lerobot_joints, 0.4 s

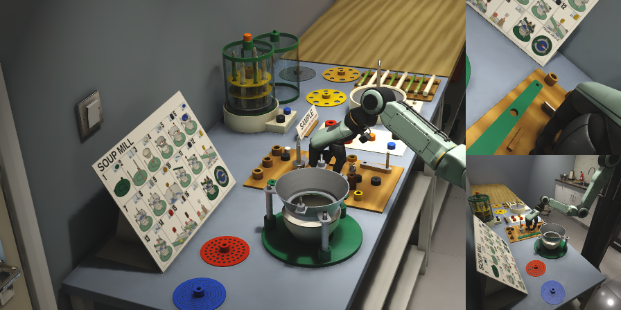R joints 20 9 102 19 -77 -29, 613 -107 29, 4 0 -100, 98 17 4, 5, tips 20 37 148, 21 71 150, 8 53 83, -14 49 74. Torso joints 707. Base. Camera -66 1457 1059, 46 -74 -49, -87 -50 -6
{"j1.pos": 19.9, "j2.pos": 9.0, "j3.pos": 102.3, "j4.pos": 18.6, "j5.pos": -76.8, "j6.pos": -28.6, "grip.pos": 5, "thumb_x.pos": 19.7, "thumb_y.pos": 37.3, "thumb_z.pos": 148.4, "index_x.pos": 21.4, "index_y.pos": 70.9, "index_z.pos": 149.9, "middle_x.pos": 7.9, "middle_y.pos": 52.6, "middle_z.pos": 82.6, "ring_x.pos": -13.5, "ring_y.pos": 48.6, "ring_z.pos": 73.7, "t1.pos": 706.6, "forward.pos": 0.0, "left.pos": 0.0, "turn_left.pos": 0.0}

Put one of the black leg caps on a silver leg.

{"j1.pos": 17.9, "j2.pos": 8.7, "j3.pos": 109.7, "j4.pos": 14.5, "j5.pos": -82.0, "j6.pos": -20.9, "grip.pos": 0, "thumb_x.pos": 20.5, "thumb_y.pos": 44.6, "thumb_z.pos": 146.7, "index_x.pos": 22.2, "index_y.pos": 65.1, "index_z.pos": 148.1, "middle_x.pos": 7.9, "middle_y.pos": 53.7, "middle_z.pos": 77.4, "ring_x.pos": -13.6, "ring_y.pos": 50.4, "ring_z.pos": 69.8, "t1.pos": 706.7, "forward.pos": -0.1, "left.pos": 0.0, "turn_left.pos": 0.0}
